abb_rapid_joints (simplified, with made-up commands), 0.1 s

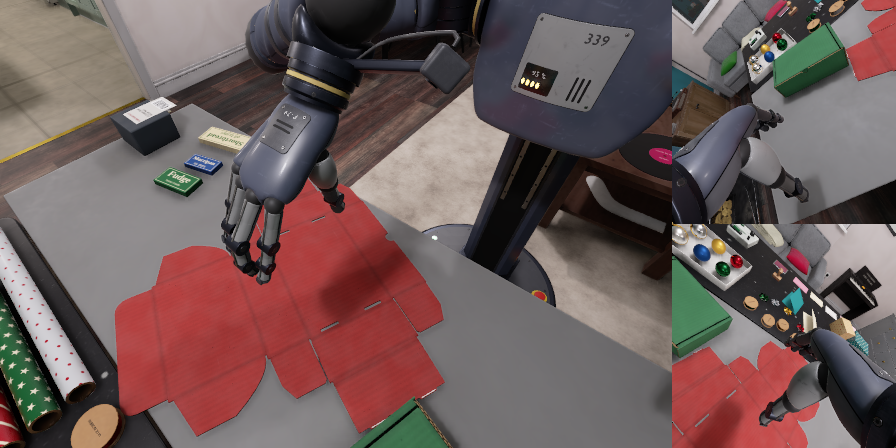R joints 86 29 -63 100 55 -98 59, 604 -96 249, 0 0 -100, 100 0 0, 96, tips 15 -12 123, 21 106 124, 4 106 125, -13 107 122, -28 104 102. L joints 22 45 6 145 52 -116 36, 404 290 170, 0 1 -100, -100 0 0, 96, tips 15 12 123, 21 -106 124, 4 -106 125, -13 -107 122, -28 -104 102. Torso joints 590. Base. Camera 740 92 526, -47 -46 -75, -66 75 -5
T_ROB_R: MoveAbsJ [85.8,28.8,-63.3,99.6,54.8,-98.2,59.4], v10, fine, tool0;
T_ROB_R: g_MoveTo 96.0;
T_ROB_R: Set_thumb [15.0,-12.0,123.1];
T_ROB_R: Set_index [21.1,105.7,124.2];
T_ROB_R: Set_middle [4.0,106.3,125.3];
T_ROB_R: Set_ring [-12.5,106.7,121.6];
T_ROB_R: Set_little [-28.1,104.4,102.2];
T_ROB_L: MoveAbsJ [21.5,45.2,6.2,145.1,51.8,-116.3,36.3], v10, fine, tool0;
T_ROB_L: g_MoveTo 96.0;
T_ROB_L: Set_thumb [15.0,12.0,123.1];
T_ROB_L: Set_index [21.1,-105.7,124.2];
T_ROB_L: Set_middle [4.0,-106.2,125.3];
T_ROB_L: Set_ring [-12.6,-106.9,121.5];
T_ROB_L: Set_little [-28.2,-104.4,102.2];
Set_torso [590.4];
Set_base [0.0,0.0,0.0];

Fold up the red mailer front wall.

T_ROB_R: MoveAbsJ [85.9,28.7,-63.3,99.6,54.7,-98.4,59.5], v400, fine, tool0;
T_ROB_L: MoveAbsJ [21.3,45.3,6.6,145.2,51.8,-116.2,36.2], v300, fine, tool0;
Set_base [6.5,-0.2,-5.9];
